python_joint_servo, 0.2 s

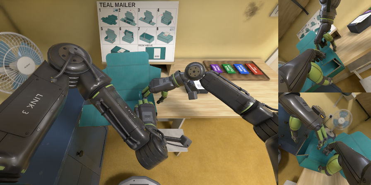R joints 54 39 -56 98 96 -64 -43, 456 -61 946, 2 21 -98, 5 98 21, 45, tips 15 17 125, 24 77 125, 6 76 125, -10 40 66, -21 39 59. L joints 95 -5 -120 125 34 -111 136, 374 -33 945, 43 6 -90, -90 -2 -43, 73, tips 15 -3 124, 21 -91 125, 4 -91 125, -13 -91 121, -27 -91 108. Torso joints 442. Base. Head 0 49. Camera 98 0 1409, 66 0 -75, 0 -100 0
right.servo_j([0.951, 0.682, -0.976, 1.711, 1.678, -1.118, -0.757])
right.gripper.move(0.045)
right.move_thumb(0.015, 0.017, 0.125)
right.move_index(0.024, 0.077, 0.125)
right.move_middle(0.006, 0.076, 0.125)
right.move_ring(-0.010, 0.040, 0.066)
right.move_little(-0.021, 0.039, 0.059)
left.servo_j([1.653, -0.091, -2.096, 2.177, 0.596, -1.930, 2.371])
left.gripper.move(0.073)
left.move_thumb(0.015, -0.003, 0.124)
left.move_index(0.021, -0.091, 0.125)
left.move_middle(0.004, -0.091, 0.125)
left.move_ring(-0.013, -0.091, 0.121)
left.move_little(-0.027, -0.091, 0.108)
torso.move(0.442)
base.move(0.000, 0.000, 0.000)
head.move(0.002, 0.850)

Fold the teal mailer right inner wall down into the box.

right.servo_j([0.948, 0.681, -0.994, 1.699, 1.652, -1.125, -0.749])
right.gripper.move(0.029)
right.move_index(0.024, 0.076, 0.126)
right.move_middle(0.005, 0.066, 0.124)
right.move_ring(-0.010, 0.040, 0.065)
right.move_little(-0.022, 0.039, 0.060)
left.servo_j([1.608, -0.081, -2.102, 2.159, 0.549, -1.940, 2.348])
left.gripper.move(0.072)
left.move_ring(-0.013, -0.092, 0.121)
left.move_little(-0.027, -0.093, 0.108)
